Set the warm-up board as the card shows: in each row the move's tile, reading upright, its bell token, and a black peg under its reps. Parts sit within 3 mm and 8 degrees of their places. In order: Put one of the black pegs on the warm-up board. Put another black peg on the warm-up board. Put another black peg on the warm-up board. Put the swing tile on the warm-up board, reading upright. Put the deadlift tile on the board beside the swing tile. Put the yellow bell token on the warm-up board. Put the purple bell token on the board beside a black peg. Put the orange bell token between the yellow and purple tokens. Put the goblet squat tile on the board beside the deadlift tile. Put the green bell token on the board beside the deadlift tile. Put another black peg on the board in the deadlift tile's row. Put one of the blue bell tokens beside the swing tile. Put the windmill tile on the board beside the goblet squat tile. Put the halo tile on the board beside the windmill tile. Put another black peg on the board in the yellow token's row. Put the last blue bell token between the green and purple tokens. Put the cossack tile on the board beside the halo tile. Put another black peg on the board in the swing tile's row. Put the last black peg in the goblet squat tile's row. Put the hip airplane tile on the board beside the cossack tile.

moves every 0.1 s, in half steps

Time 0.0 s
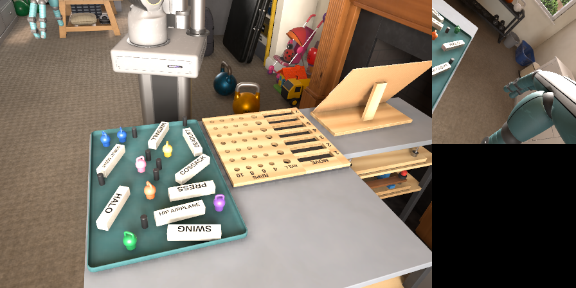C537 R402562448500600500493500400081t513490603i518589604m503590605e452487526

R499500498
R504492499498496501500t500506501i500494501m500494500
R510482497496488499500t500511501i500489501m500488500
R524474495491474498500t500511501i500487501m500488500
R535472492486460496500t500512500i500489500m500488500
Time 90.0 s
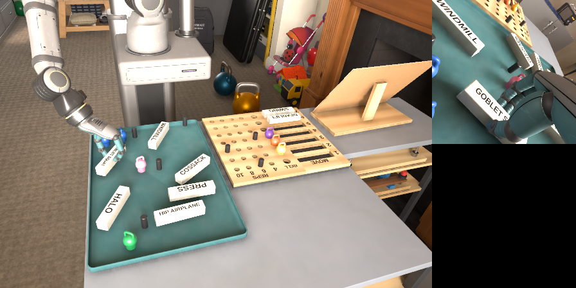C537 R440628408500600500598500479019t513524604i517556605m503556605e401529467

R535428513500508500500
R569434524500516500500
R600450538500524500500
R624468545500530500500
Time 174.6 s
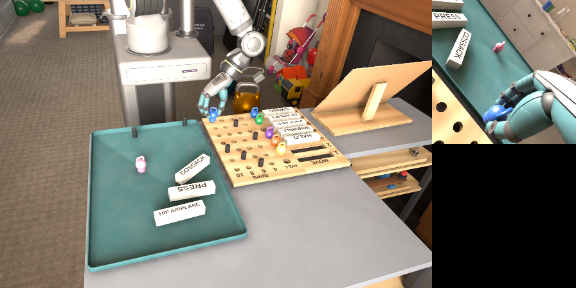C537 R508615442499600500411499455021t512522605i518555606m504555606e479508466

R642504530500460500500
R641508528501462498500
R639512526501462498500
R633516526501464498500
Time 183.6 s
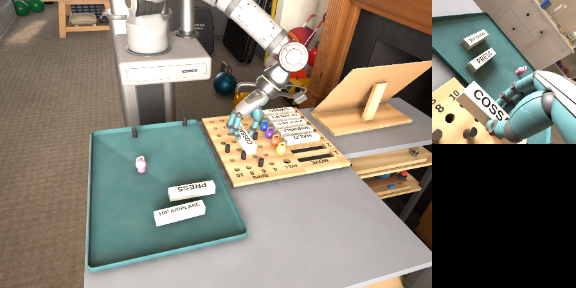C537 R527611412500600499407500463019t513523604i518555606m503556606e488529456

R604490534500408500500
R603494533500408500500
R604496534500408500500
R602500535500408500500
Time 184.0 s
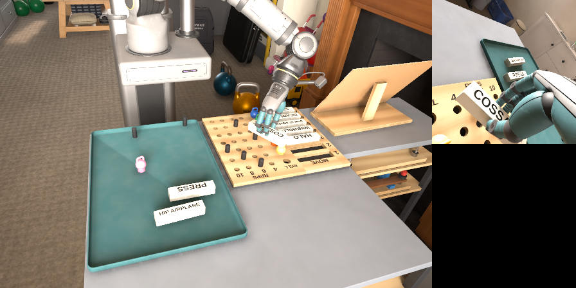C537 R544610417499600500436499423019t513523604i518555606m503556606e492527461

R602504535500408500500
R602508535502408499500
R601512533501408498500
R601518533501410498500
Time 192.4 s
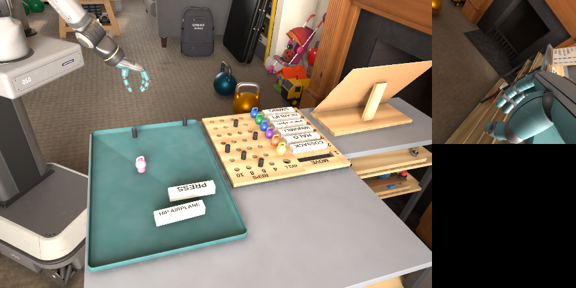C537 R440618481501600500593500538024t513521605i518557605m503558605e382507443

B482453552
B484459545
B487466538
B490473530
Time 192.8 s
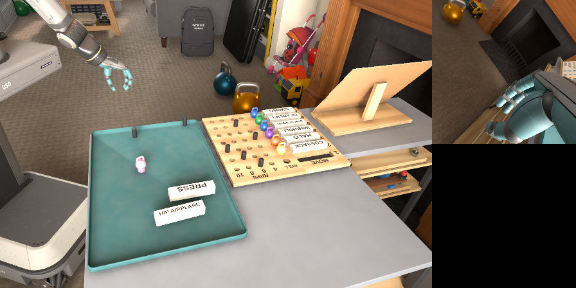C537 R427618481501600500587499549024t513521605i518557605m503558605e374507435

B492480522
B495488513
B498494506
B502495505
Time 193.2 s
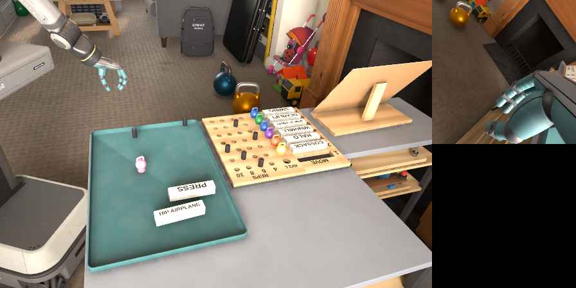C537 R424618481501600500585500552024t513521605i518557605m503558605e372507433

B506488510
B511478517
B515468524
B520461531
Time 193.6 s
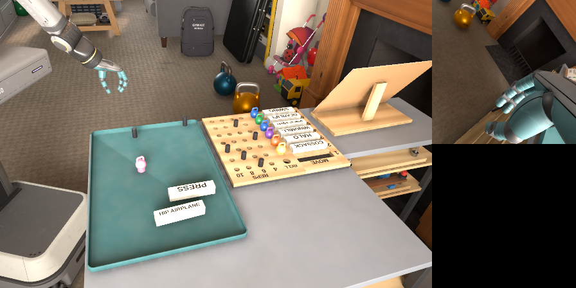C537 R426618476501600500583500556024t513521605i518557605m503558605e375507426

B524454537
B527448542
B529443546
B532439549
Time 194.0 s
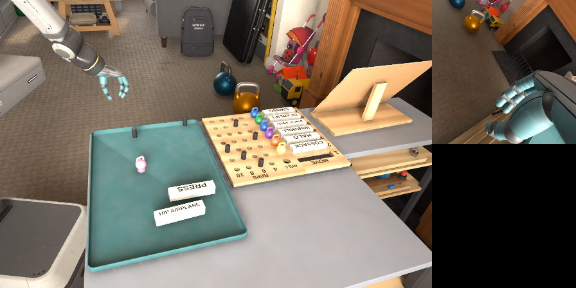C537 R429618466501600500575500566024t513521605i518557605m503558605e385507411

B533436551
B534435552
B534435553
B534436552
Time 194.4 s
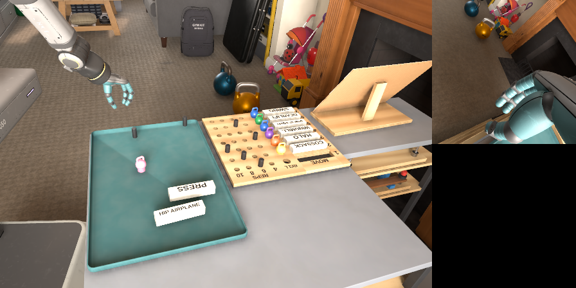C537 R436618453500600500564500577024t513521605i518557605m503558605e400507393

B533438550
B531442547
B528447543
B524452538
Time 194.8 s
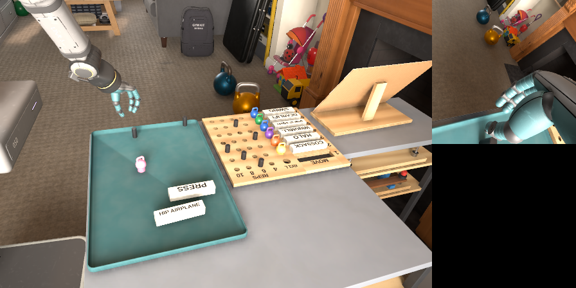C537 R444618443500600500554500584024t513521605i518557605m503558605e416507378

B520459532
B516467526
B512476520
B508484513
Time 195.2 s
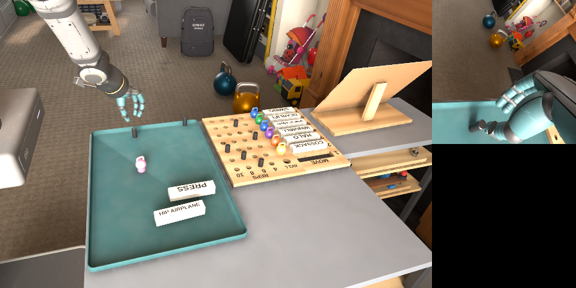C537 R448618438500600500548500588024t513521605i518557605m503558605e426507371

hold
hold
hold
hold
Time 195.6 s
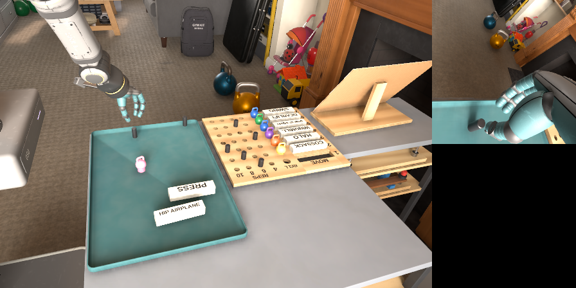C537 R448618438500600500547500588024t513521605i518557605m503558605e427507370

hold
R501504498
R501510496
R502522493
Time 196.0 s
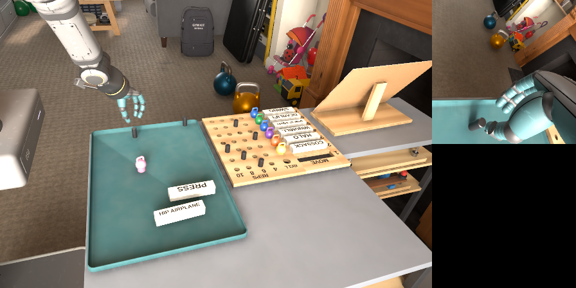C537 R448619438500600500547500588024t513521605i518557605m503558605e428508370

R502534493
R503542495
R501546498
R500540500
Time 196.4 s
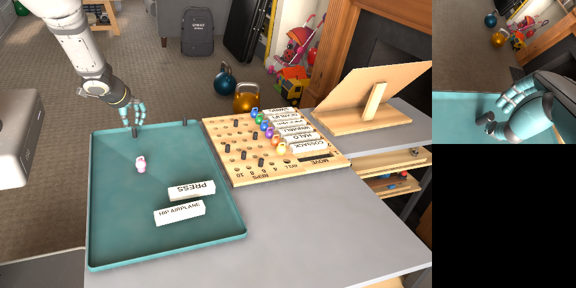C537 R449625437500600500548500588024t513521605i518557605m503558605e432513369

R500532500t500503500i500498500m500497500
R500520500t500506500i500495500m500495500
R499512498m500495500
Rt500505500i500495500m500495500
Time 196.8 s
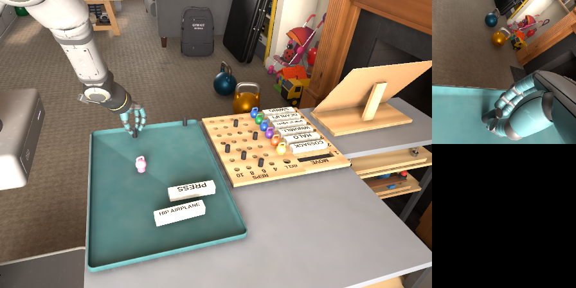C537 R449629437500600500548500588014t513526605i518553605m503553605e435517369

Rt500505500i500495500m500495500
Ri500495500m500495500
Rt500499500i500500499m500494500
R502500499m500494500
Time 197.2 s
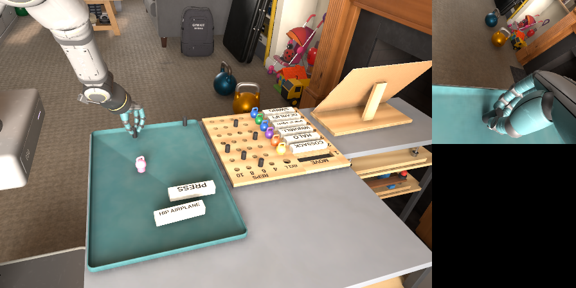C537 R449629437500600500548500588009t513527605i518551605m503547606e435517369

Ri500501500m500494500
R502498499t500506499i500497500m500500499
R504482501t501510497i500494499m500500498
R514464504t500507498i500495499m500501499
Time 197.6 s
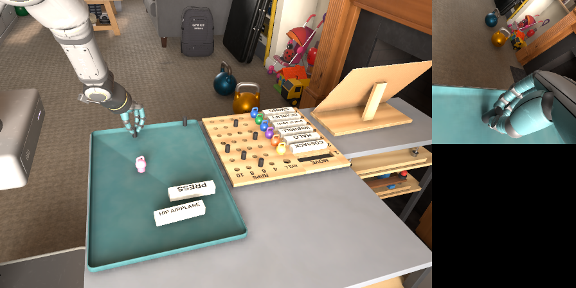C537 R449628438500600500547500588006t513529604i518551606m503544604e435516369

R537446512
R564436521i499494498
R595438533t501505499
R616446541t502505499
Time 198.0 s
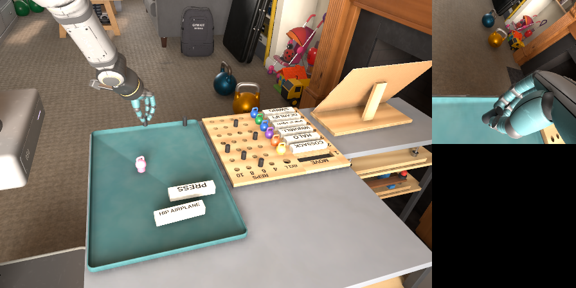C537 R459619441500600500548500588006t512529604i518551606m503545605e430510372

R630458546t502506499i500494498
R639468547t502508498i500493498m500499500
R641480549t502509498
R644490550500500500500t502510497i499492497m500499499
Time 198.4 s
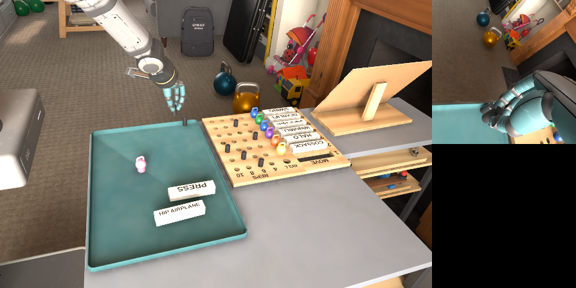C537 R480614448500600500547500588005t512530605i518551606m503544605e432512380

R641502549t502510497i499491497m500499499
R636510546i499490497
R615524537
R590534530
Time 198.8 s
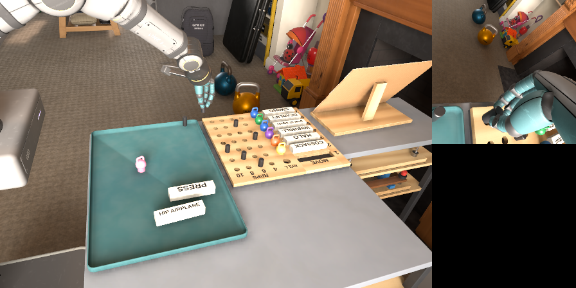C537 R500616456499600500547501588005t512530604i518551606m503544604e438525390

R555538517
R529532508
R511520501
R504510501
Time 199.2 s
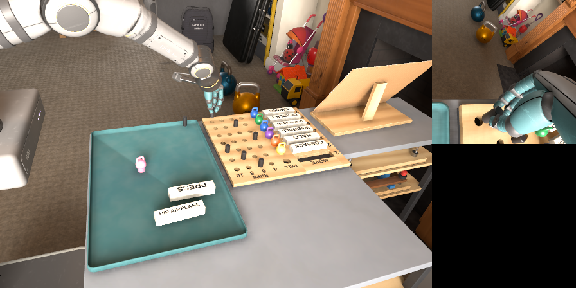C537 R505621457500600500547500588005t512530605i518551606m503544604e441534393

hold
hold
hold
R499508496506500500500
R498514494511500503500
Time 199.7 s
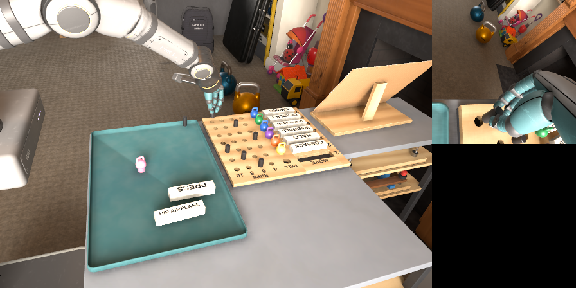C537 R506621458500600500547500588005t512530605i518551606m503544604e441535393

R500518494513500502500t503510496
R501516496
R501514498
R499512498
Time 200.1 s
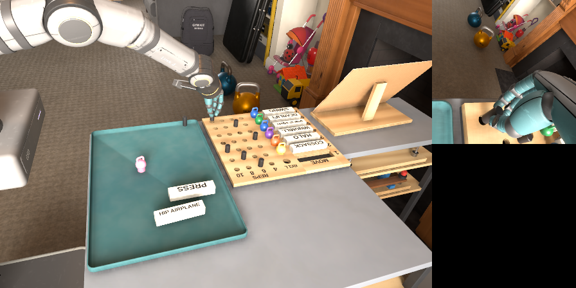C537 R506624457499600506547495588004t513530604i518551606m503543604e443538390

R499510498
R499508498
R499508498
R500508500
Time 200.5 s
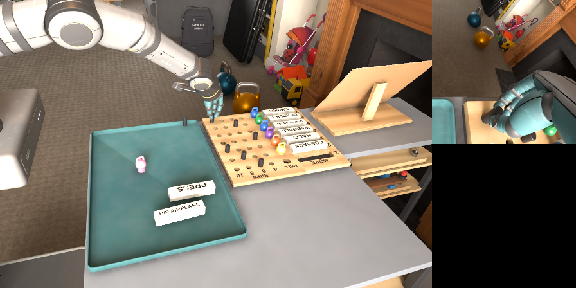C537 R505626457499600506547495588004t513530604i518551606m503543604e443539390

hold
hold
hold
hold
R501502498
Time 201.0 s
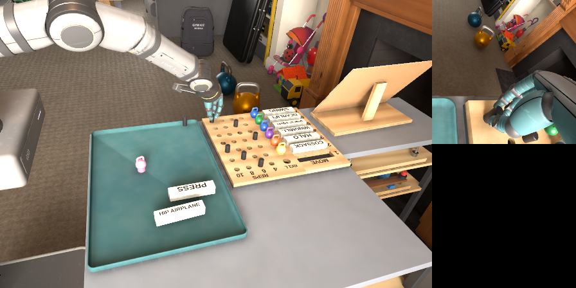C537 R505627457499600506547495588004t513530604i518551606m503543604e443540390

R501506498t502507498i500492497
R499508498t501502499i500497499
Rt500499500i500501500m500501500
Rt500499500i499502500m500502500
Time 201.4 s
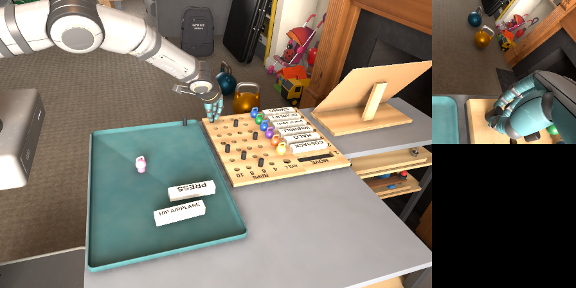C537 R506628457499600506547495588007t512529604i518552606m503544604e443541390

Rt500499500i500502500m500503500
Rt500498500i500502500m500503500
Rt500494500i500505500m500508501
Ri500503500m500509501
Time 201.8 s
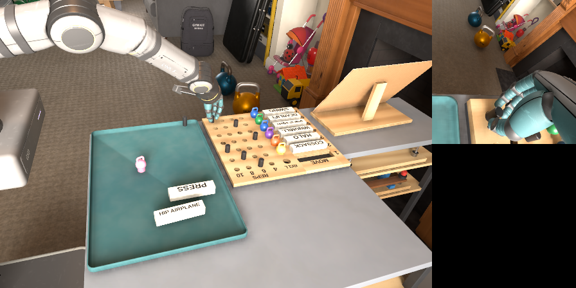C537 R505628457499600506547495588015t512525604i518556606m503550604e443541390

R502500499
Rm500504500
Ri500499499m500502500
hold
Rm500501501
hold
R498498499
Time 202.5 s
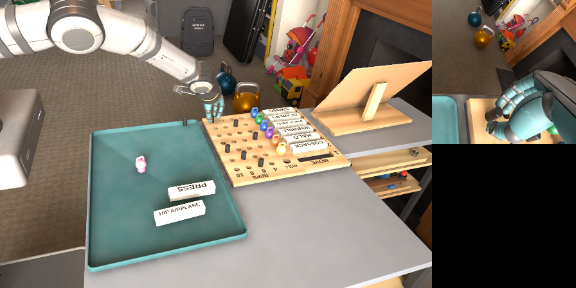C537 R506628457499600506547495588021t512523604i518556605m503556605e443541390

hold
hold
hold
hold
R498482499
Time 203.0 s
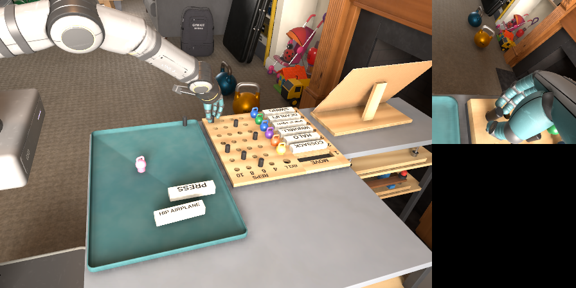C537 R505628457499600506547495588021t512523604i518556605m503556606e443541390

R489462499498500501500t500498501i500502501m500501500
R468438499
R441428498496500499500i500501500
R412440497493500498500t501500500
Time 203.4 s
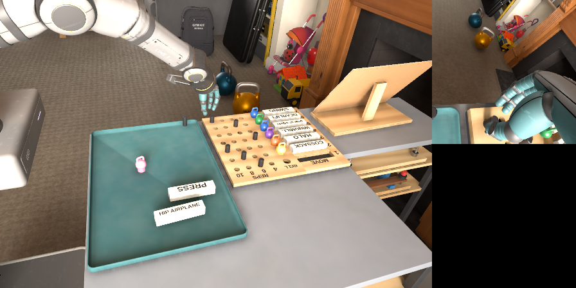C537 R500619457499600505547496588024t512521605i518557606m503557606e441532389

R392466494491500498500
R400500494491500498500
R424522495
R455526496
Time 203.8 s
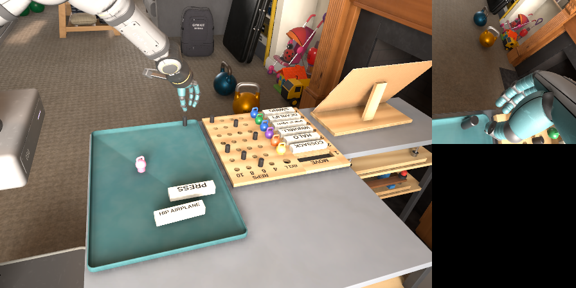C537 R486619456501600501548499588024t513521605i518557605m503557606e436520388

R479518498498498501500
hold
hold
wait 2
R500508500
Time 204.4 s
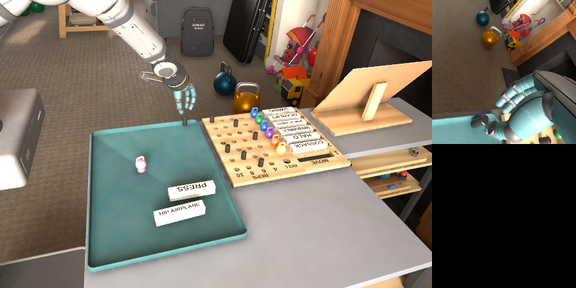C537 R484620456500600500547500588024t513521605i518557605m503557606e436520388

R500520500501502502500
R499532498
R499540498
R499538498
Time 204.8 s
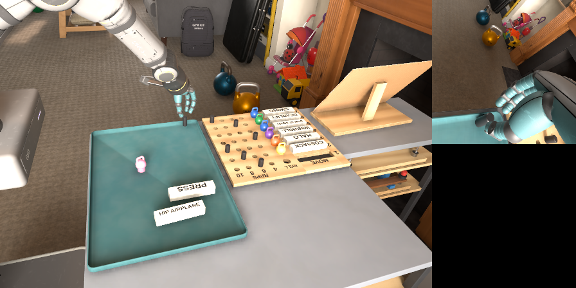C537 R484624456499600500547500588024t513521605i518557605m503557606e437523388

R502532499t500504500i500498500m500497500
R502520499t500506500i500495500m500494500
R500512500
Rt500506500i500495500m500494500
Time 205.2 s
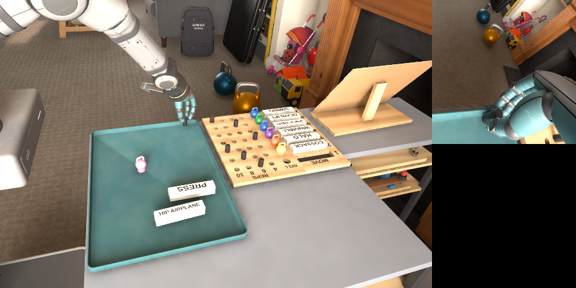C537 R484629456499600500547500588015t513526605i518553605m503553606e439526389

Rt500505500i500495500m500494500
Rt500505500i500495500m500494500
Rt500500499i500500499m500494500
Rt500504499i500498499m500499499
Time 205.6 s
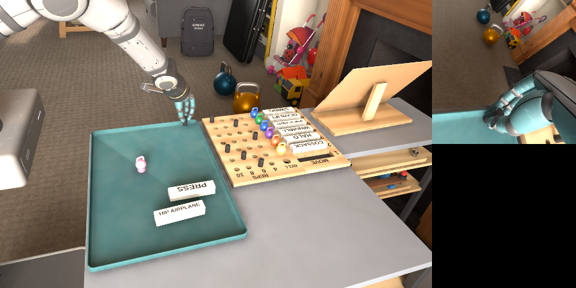C537 R484629456500600500547500588008t513528605i518551606m503547606e439527389

Rt500508498i500495499m500499499
R501498498t501511497i499493499
R503484497m501497498
R507470496500502500500
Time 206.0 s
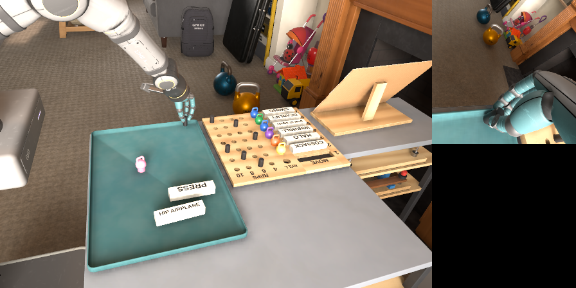C537 R484629456500600500547500588006t513530605i518551606m503547606e439526389

R520450490500504500500i500493497
R537436483500508500500i500492497
R564434471500514500500
R587438462500518500500t500510497m500497499e488482508
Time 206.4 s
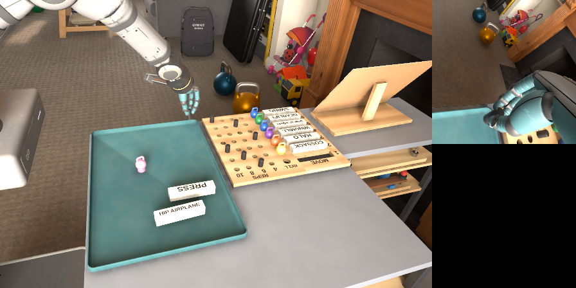C537 R489620454500600500550500586006t513530605i518550606m504547605e437522388

R604454455500522500500e499502511
R615468452499524498500e508520514
R615488452499524498500t501511497e518542511
R611504451499524498500t501512496i499492497m500496498
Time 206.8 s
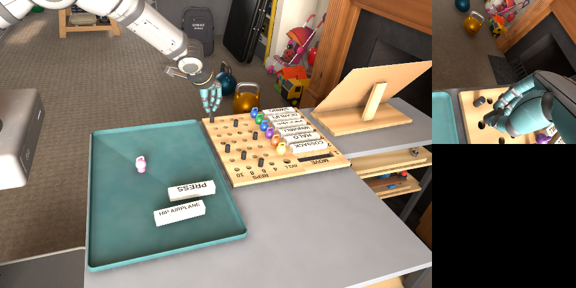C537 R505614447500600500561500579006t513530605i518550606m504547605e437523390

R590522459500520500500i499491497
R568534470500516500500
R543536481
R522532489
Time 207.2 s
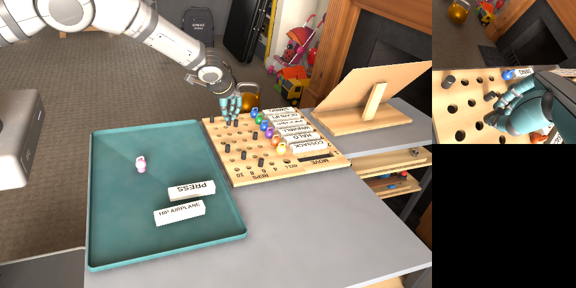C537 R518619442499600500568501573006t513530605i518550606m503547605e441533391

R509520495
hold
R500504500499500498500
hold
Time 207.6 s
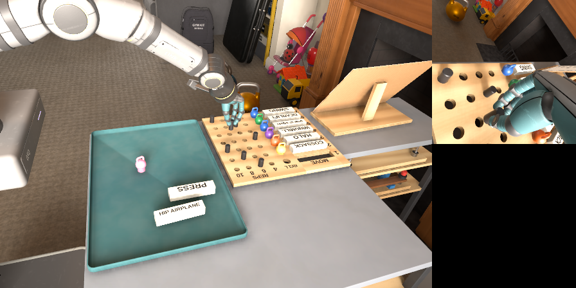C537 R519621441500600500568500573006t513530605i518550606m503547605e442536391

hold
R499498498
hold
R499500498
R499506496505500503500
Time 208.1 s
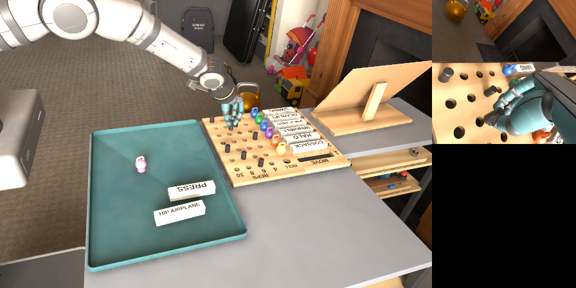C537 R519621441500600500568500573006t513530605i518550606m503547605e441535391

R496512495509500504500
R498516494511500503500
R498516499
R499514498
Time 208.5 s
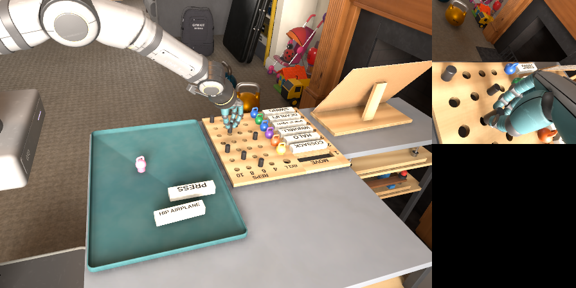C537 R518624441499600504568498573006t513530605i518550606m503547605e443537388

R500512500
R499510498
R499510498
R499508498
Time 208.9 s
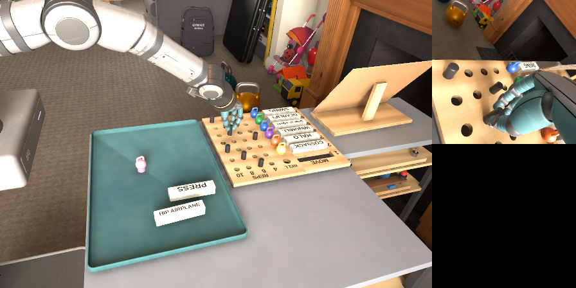C537 R518626441499600505568497573006t513530605i518550606m503547605e443539388

R500508500
hold
Rt502512496
hold
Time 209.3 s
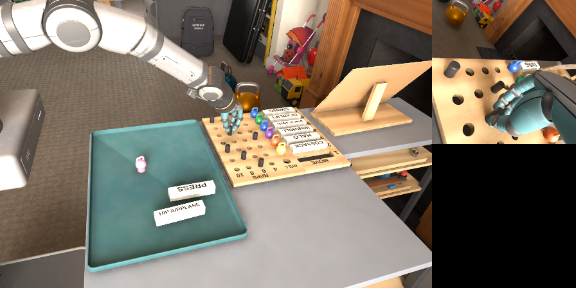C537 R518627441499600505568497573006t513530605i518550606m503547605e443539388

hold
R499504498
R499506498t501509497i499493497m500497499
R501508498t500503499i500498499m500499499
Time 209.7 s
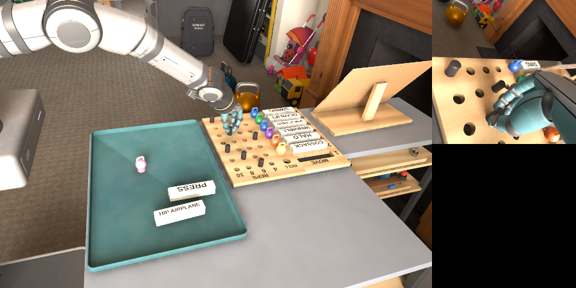C537 R518627441499600505568497573006t513530605i518550605m503547605e443540388

Rt500499500i500501500m500501500
Rt500499500i500501500m500502500
R500500500t500498500i500502500m500502500
Rt500498500i500502500m500503500
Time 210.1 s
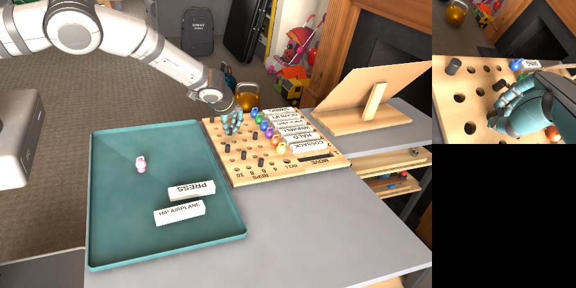C537 R518628441499600505568497573011t513528605i518553606m503549605e444540388

Rt500495500i500505500m500507500
Rt500495500m500507500
Ri500502500
hold
R499496498
